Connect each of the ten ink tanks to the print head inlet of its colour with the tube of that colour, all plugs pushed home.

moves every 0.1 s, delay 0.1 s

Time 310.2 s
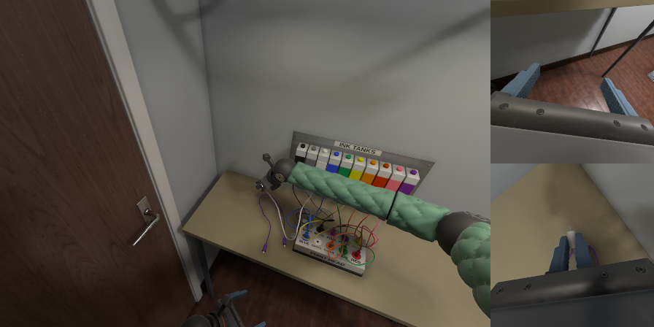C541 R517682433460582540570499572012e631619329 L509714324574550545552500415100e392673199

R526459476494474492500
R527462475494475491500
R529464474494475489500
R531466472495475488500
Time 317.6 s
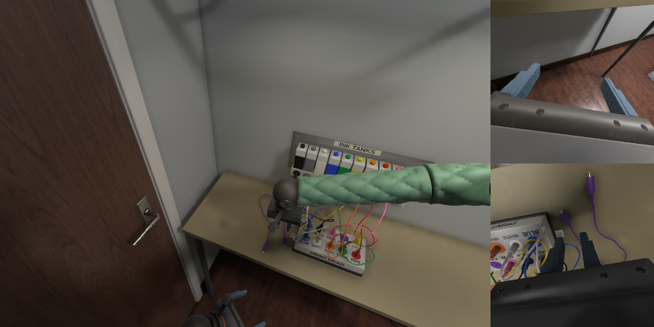C541 R533682379503600504406501535026e643584337 L509714324574550545552500415100e392673199

R483508503475500510500
R484508502476499509500
R484508500476499509500e478520509
R485508498476500509500e477522508
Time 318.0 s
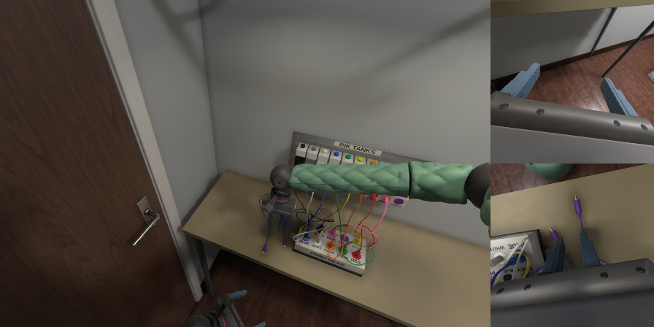C541 R527686380489594468406501534026e636590340 L509714324574550545552500415100e392673199

R489509497478500508500e478523506
R491509496480500507500
R494507494483500506500
R496505494486500505500
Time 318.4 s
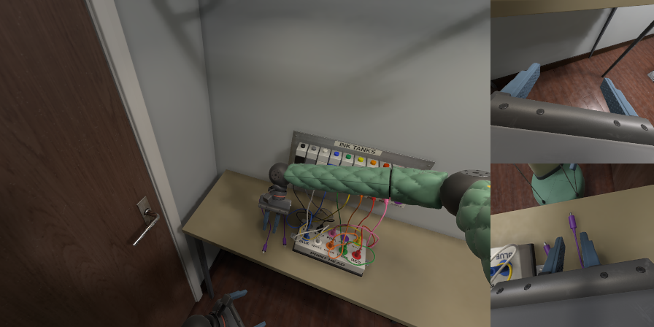C541 R523690379480579442406501533026e629600341 L509714324574550545552500415100e392673199

R498502496491500503500
R499501496494500502500
hold
hold
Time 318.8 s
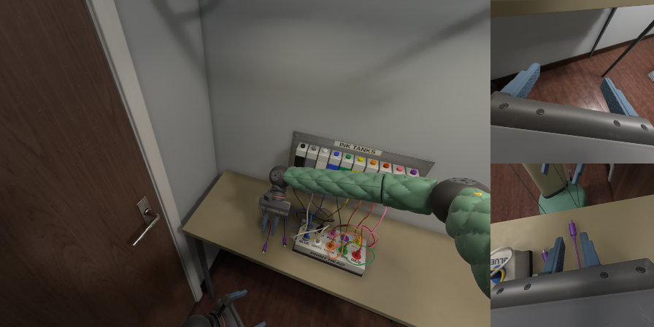C541 R522691378477572434406500533026e626603341 L509714324574550545552500415100e392673199

hold
R498502493500500500500
R496506487
R495510484499499500500e495507499
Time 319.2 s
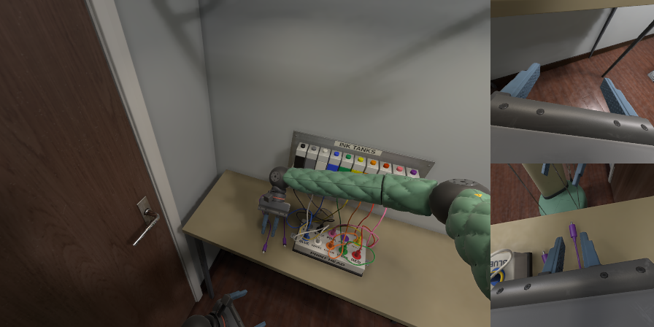C541 R522692376477572434406500533026e627604340 L509714324574550545552500415100e392673199

R495512484498499501500e494507500
R495513487e493510499
R497513491
R498510495
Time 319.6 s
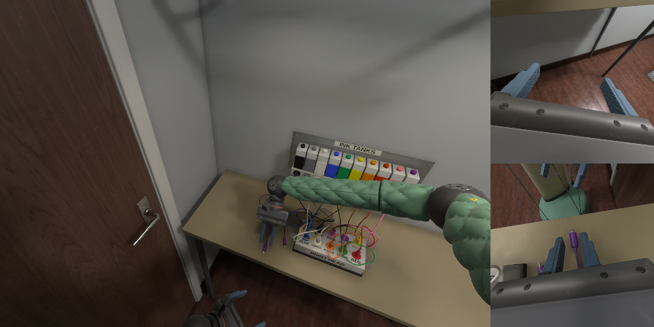C541 R520698371477570433405500533026e626608339 L509714324574550545552500415100e392673199

R499509496
R500505497
R500503498
hold
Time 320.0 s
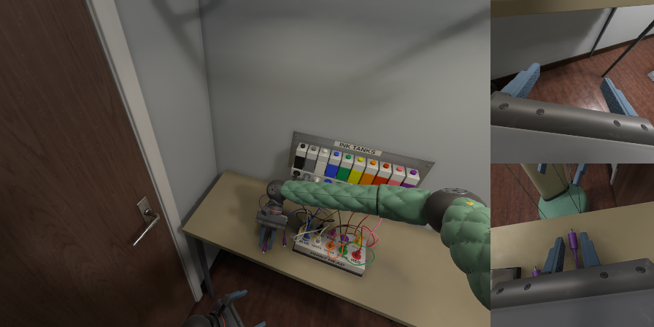C541 R520701370477570433405500533026e625609339 L509715324574550545552500415100e392673199

R500500499500500500474
hold
hold
hold
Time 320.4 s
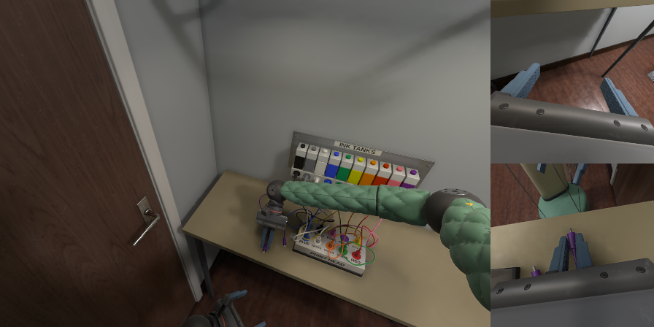C541 R520702370477570433405500533011e625610339 L509715324574550545552500415100e392673199

hold
hold
hold
hold
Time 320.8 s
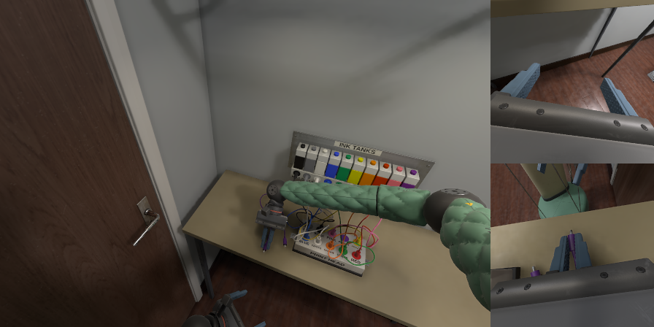C541 R520702370477570433405500533011e625610339 L509715324574550545552500415100e392673199

hold
hold
hold
R499489499
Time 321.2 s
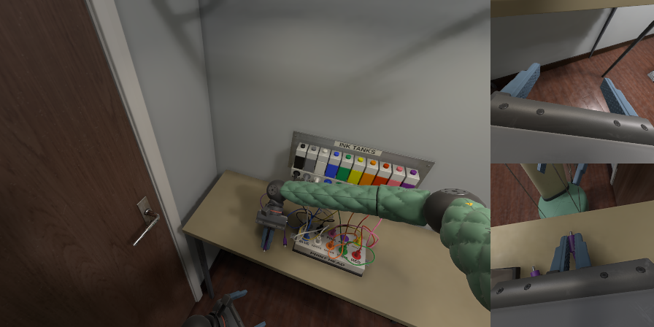C541 R520702370477570433405500533011e625610339 L509715324574550545552500415100e392673199

R499479500
R498468502e503485506
R497460504e503481508
R495454509500501500500e502480508
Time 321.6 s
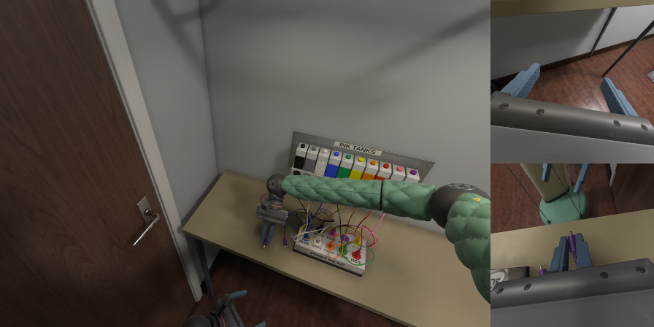C541 R519690371477571433405500533013e627604340 L509714324574550545552500415100e392673199

R493451511e500481509
R492448514499501500500e497481510
R491449517500502500500e494480512
R490449520500502500500e492478513
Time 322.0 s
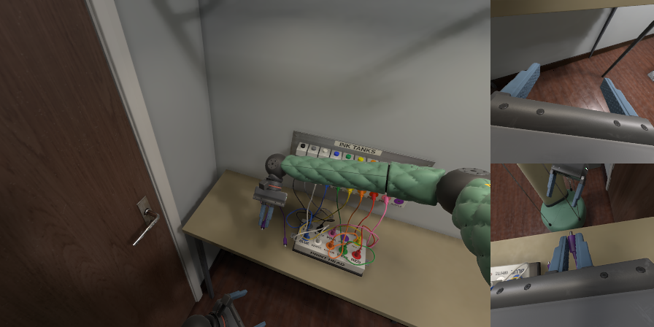C541 R516669377476570433406500535013e628594344 L509714324574550545552500415100e392673199

R488449521e488480514
R488451521500501500500e487481513
R488448523500502500500e486479514
R489450523500502500500e485479514
